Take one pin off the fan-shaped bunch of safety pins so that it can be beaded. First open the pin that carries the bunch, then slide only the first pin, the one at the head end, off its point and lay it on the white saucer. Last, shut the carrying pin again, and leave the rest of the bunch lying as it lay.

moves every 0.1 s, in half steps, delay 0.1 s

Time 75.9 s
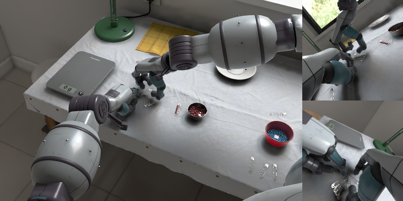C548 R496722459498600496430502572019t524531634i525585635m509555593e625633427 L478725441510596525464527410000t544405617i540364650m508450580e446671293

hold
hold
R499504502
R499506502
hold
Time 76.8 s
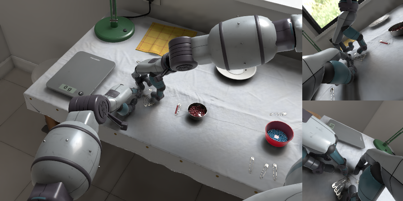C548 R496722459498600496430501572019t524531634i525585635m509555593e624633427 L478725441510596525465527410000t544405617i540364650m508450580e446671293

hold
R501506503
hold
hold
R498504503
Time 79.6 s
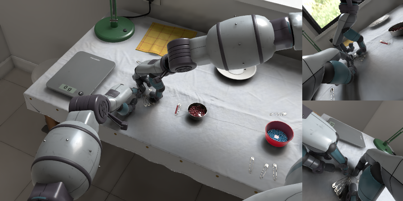C548 R496723460499600497431502572010t524536633i526579634m509555592e623631428 L478725441510596525465527410000t544405617i540365650m508450580e446671293

R497502505497502498500t501506498m500500496
R498502503t500505499i501494499m500500496
R496504502496500495500t500504499i501494498m500500496
R496504502495502497500t500504499i501494499m500500496
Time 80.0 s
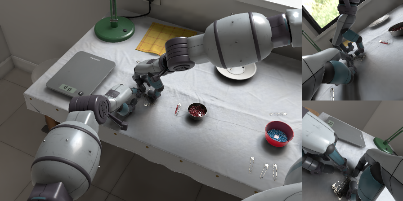C548 R495724460500600495432504573003t525542631i527576634m509554587e621628428 L478725441510596525465527410000t544405617i540364649m508450580e446671293

R496506502495502497500t500505499i501494499m500500496
R499506502495500497500t500505499i501494499m500500496
Rt500506498i501494498m500500496 Li499514505
R500506500i501493498m500501497
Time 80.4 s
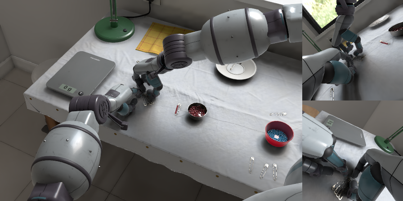C548 R495724460503600492433508574000t525544632i527573634m509554581e617624429 L478725441510596525465527410000t544405617i539364649m508450580e446671293

Ri501495499
Rt500502500i500497500m500501499
Li500513504
Rt500503500i500497500
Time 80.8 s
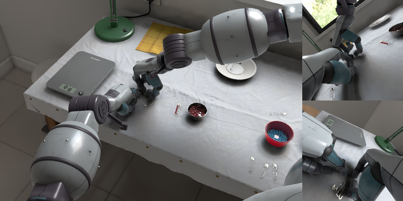C548 R495724460503600492433508574000t524545632i527571634m509555579e617624429 L478725441510596525465527410000t544405617i539364650m508450580e446671293

R499506502498500496500t501503498 Li500512504
R499508502496500495500t501504498i501496499
R497508501496500495500i501495499
R497508501496500495500t500504499i501496499 Li500512503
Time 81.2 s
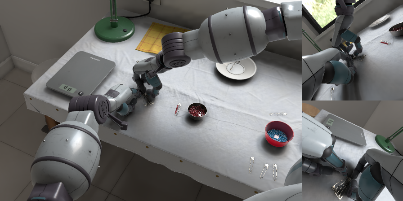C548 R495724460504599490433510574000t525546632i527570634m509556579e616623429 L478725441510596525465527410000t544405617i540364650m508450580e446671293

R499506502t500503499i500498500 Li500512503
Rt500502500m500500502
R498506503m500499503
Li500513504
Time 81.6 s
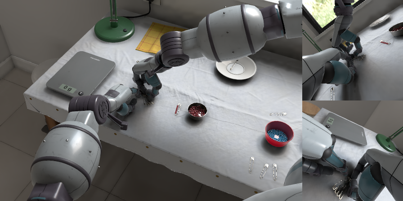C548 R495724460506599489433512574000t525546633i528567633m509555580e614621430 L478725441510596525465527410000t544405617i540363649m508450580e446671293

R496506502t500504498i500498500
hold
Rt500505498i500497500m500501499
hold
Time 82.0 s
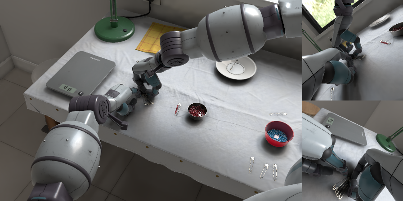C548 R495724460506599489433512574000t525547632i528566633m509555582e614621430 L478725441510596525466526410000t544405617i540364649m508450580e446671293

Rm500501498
hold
hold
R497506501500494500500t501507497i501495498m500500499
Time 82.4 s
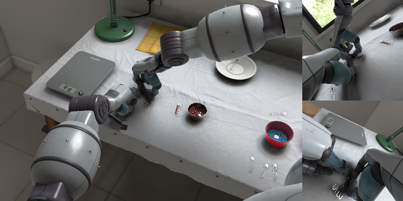C548 R495724460506599489433512574000t525547633i528565634m509556580e614621430 L478725441510596525466527410000t544405617i540364649m508450580e446671293

R496506502497482501500t501508497
R495506501497472501500
R493506500500470500500
R493506500500468500500
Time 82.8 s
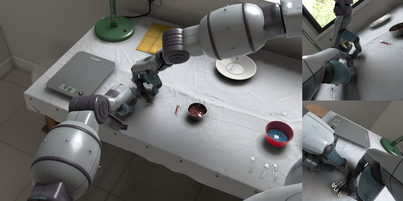C548 R495723461507599489424512564000t525548633i528565634m509556579e615621429 L478725441510596525466526410000t544405617i540364649m508450580e446671293

R491504499499468502500 Li500513504
R491504499499468502500
R491506499501468503500t499508496i501493497
R492504498501472503500
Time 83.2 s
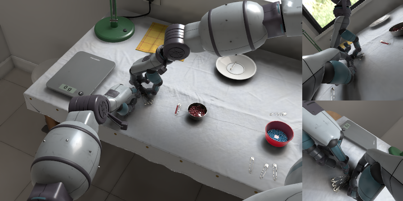C548 R494723461508599492412511546000t526548633i528566635m509556579e615622429 L478725441510596525465527410000t544405617i540365650m508450580e446671293

Li500512504
hold
hold
Li500511504
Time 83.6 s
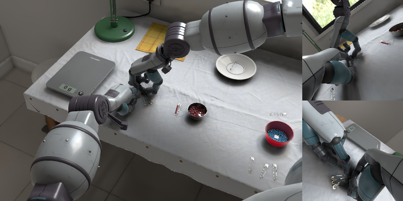C548 R494723461508599493408510538000t526549633i528565635m509556579e615622429 L478725441510596525465527410000t544405617i540365650m508450580e446671293

hold
L502524501
Li500510504
hold
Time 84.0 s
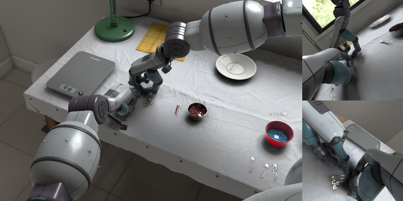C548 R494723461508599493408510538000t526549633i528565635m509556579e615622429 L477725441510596525465527410000t544405617i540365650m508450580e446671293

Li500510503
R498506499502500504500i501495497 Li500509503
R501506503505504508500 Li500509503
R503506502504506509500t501507497i501494497
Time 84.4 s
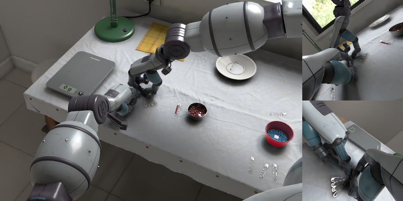C548 R493723461506600494408508538000t525550633i528565634m509556579e616623429 L477725441510596525465526410000t544405617i541364650m508450580e446671293

R498504503498498496500 Li499509503
hold
hold
R501504503 L503524502
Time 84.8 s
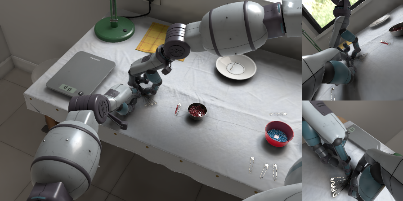C548 R493723461507600493408509538000t525550633i528565634m509556579e615623429 L477725441510596524465526410000t544405617i540364650m508450580e446671293

Li499510503
Rt500502498i501499499m500501497
Rt499499499i500501500m500500499 L502524501
R499504502i500501500m500499503
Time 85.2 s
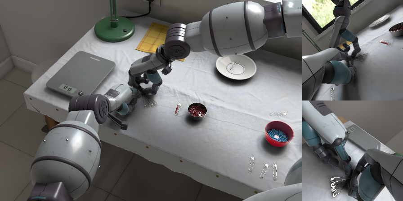C548 R493723461507600493408509538000t525549633i528565635m509556577e615623429 L478725441510596524465526410000t544405617i540364650m508450580e446671293

Rm500499506
Rm500499505
Rt501503499i501498499m500500504 Li500510503
hold
